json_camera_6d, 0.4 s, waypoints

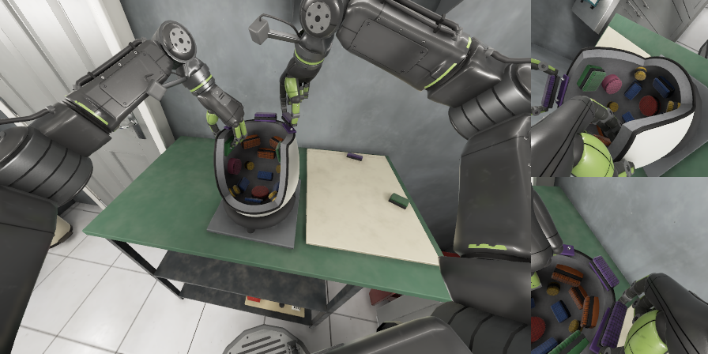R 62 -160 461, 3 80 60, -20 -58 79, 40, tips 15 10 124, 16 85 126, 6 45 63, -10 43 56, -22 42 51. L -105 -102 490, -12 53 84, -95 -32 6, 26, tips 13 -22 124, 20 -63 124, 6 -63 124, -10 -43 56, -22 -42 51. Base. Camera 501, 0 -73 -68
{"right": {"position": [0.062, -0.160, 0.461], "rotation": [-0.979, 0.149, -0.142, -0.203, -0.583, 0.787], "gripper": 0.040, "thumb": [0.015, 0.010, 0.124], "index": [0.016, 0.085, 0.126], "middle": [0.006, 0.045, 0.063], "ring": [-0.010, 0.043, 0.056], "little": [-0.022, 0.042, 0.051]}, "left": {"position": [-0.105, -0.102, 0.490], "rotation": [-0.299, 0.787, -0.539, -0.947, -0.316, 0.063], "gripper": 0.026, "thumb": [0.013, -0.022, 0.124], "index": [0.020, -0.063, 0.124], "middle": [0.006, -0.063, 0.124], "ring": [-0.010, -0.043, 0.056], "little": [-0.022, -0.042, 0.051]}, "base": [0.000, 0.000, 0.000]}

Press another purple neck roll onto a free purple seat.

{"right": {"position": [0.063, -0.153, 0.463], "rotation": [-0.984, 0.121, -0.133, -0.179, -0.580, 0.795], "gripper": 0.025, "thumb": [0.016, 0.031, 0.122], "index": [0.017, 0.063, 0.123], "middle": [0.006, 0.046, 0.063], "ring": [-0.010, 0.043, 0.056], "little": [-0.022, 0.042, 0.051]}, "left": {"position": [-0.104, -0.100, 0.490], "rotation": [-0.309, 0.785, -0.537, -0.943, -0.325, 0.069], "gripper": 0.012, "thumb": [0.016, -0.075, 0.096], "index": [0.019, -0.039, 0.113], "middle": [0.005, -0.038, 0.110], "ring": [-0.010, -0.042, 0.056], "little": [-0.021, -0.041, 0.051]}, "base": [0.000, 0.000, 0.000]}
